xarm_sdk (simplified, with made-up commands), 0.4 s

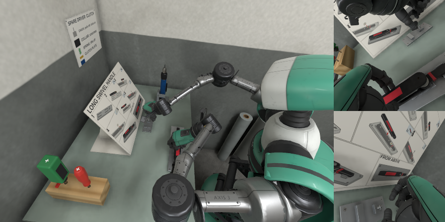R 667 -19 41, 6 -22 -97, 93 -34 14, 8, tips 17 30 106, 18 64 107, 6 43 75, -10 40 66, -22 39 60. L 441 79 50, 1 0 -100, -91 -41 -1, 22, tips 15 -27 124, 23 -64 125, 6 -64 125, -10 -42 56, -22 -42 51. Base. Camera 327 508 661, 30 -68 -67, -87 -48 9
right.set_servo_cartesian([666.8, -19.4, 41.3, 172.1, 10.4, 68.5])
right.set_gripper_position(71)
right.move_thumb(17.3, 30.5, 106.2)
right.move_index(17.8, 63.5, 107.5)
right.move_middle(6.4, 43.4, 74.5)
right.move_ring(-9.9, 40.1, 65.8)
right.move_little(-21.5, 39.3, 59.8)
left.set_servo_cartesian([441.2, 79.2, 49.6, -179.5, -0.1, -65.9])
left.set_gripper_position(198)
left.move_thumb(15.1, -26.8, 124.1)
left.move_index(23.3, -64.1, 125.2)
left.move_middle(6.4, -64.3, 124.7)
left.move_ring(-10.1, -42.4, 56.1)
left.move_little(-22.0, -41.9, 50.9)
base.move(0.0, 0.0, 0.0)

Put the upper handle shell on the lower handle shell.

right.set_servo_cartesian([666.8, -19.6, 41.2, 172.1, 10.4, 68.5])
right.move_thumb(17.2, 30.3, 106.1)
right.move_index(17.8, 63.6, 107.5)
right.move_middle(6.4, 43.6, 74.1)
right.move_ring(-9.9, 40.1, 65.6)
right.move_little(-21.0, 39.2, 59.1)
left.set_servo_cartesian([441.6, 76.8, 44.1, -179.5, -0.1, -65.9])
left.set_gripper_position(70)
left.move_thumb(17.1, -51.5, 115.6)
left.move_index(21.7, -51.5, 121.2)
left.move_middle(5.4, -52.8, 120.6)
left.move_ring(-10.2, -42.6, 56.0)
left.move_little(-21.4, -41.5, 51.2)
